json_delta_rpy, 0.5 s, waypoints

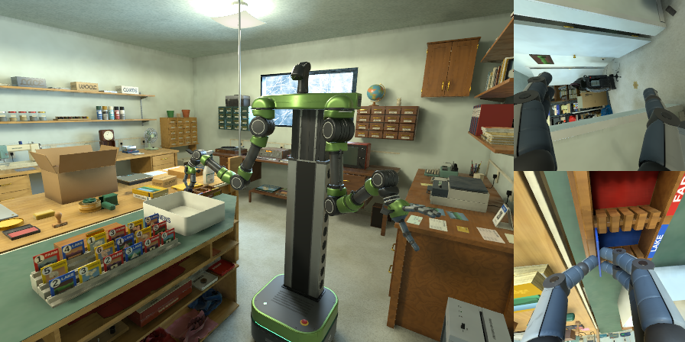R 210 -733 81, 25 7 -97, -5 100 6, 1, tips 0 -10 145, 12 9 146, -12 8 147. L 369 636 196, 55 78 -31, -18 -25 -95, 126, tips 0 75 145, 12 -74 147, -12 -74 147. Base. Camera 1389 649 587, -80 -56 -22, -57 82 1

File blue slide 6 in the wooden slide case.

{"right": {"position": {"x": 34.6, "y": 21.9, "z": 46.4}, "rotation": {"roll": 0.1, "pitch": 0.2, "yaw": 0.0}, "grip": 0.10, "thumb": {"thumb_x": 0.0, "thumb_y": -5.6, "thumb_z": -0.3}, "index": {"index_x": 0.0, "index_y": 5.7, "index_z": 0.0}, "middle": {"middle_x": 0.0, "middle_y": 5.7, "middle_z": 0.0}}, "left": {"position": {"x": -0.2, "y": -0.3, "z": 0.4}, "rotation": {"roll": 0.0, "pitch": -0.1, "yaw": 0.0}}}
